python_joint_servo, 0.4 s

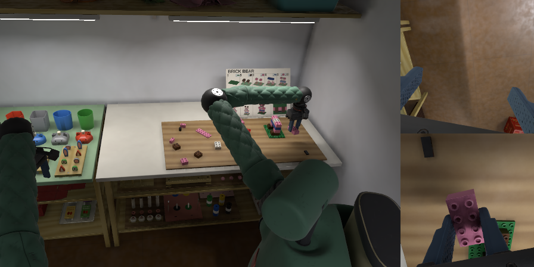R joints 111 47 77 103 -103 -84 -92, -25 -939 113, 0 0 -100, 86 51 0, 31. L joints 113 15 -93 71 110 -99 57, 865 -51 326, 0 0 -100, 0 100 0, 110. Torso joints 452. Base. Camera 268 564 1071, 12 -81 -58, -98 -18 6
right.servo_j([1.944, 0.825, 1.352, 1.799, -1.799, -1.463, -1.600])
right.gripper.move(0.031)
left.servo_j([1.966, 0.264, -1.623, 1.246, 1.915, -1.735, 1.001])
left.gripper.move(0.110)
torso.move(0.452)
base.move(0.000, 0.000, 0.000)

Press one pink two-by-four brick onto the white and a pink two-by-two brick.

right.servo_j([1.929, 0.797, 1.346, 1.663, -1.806, -1.518, -1.246])
right.gripper.move(0.000)
left.servo_j([1.966, 0.264, -1.623, 1.247, 1.915, -1.734, 1.002])
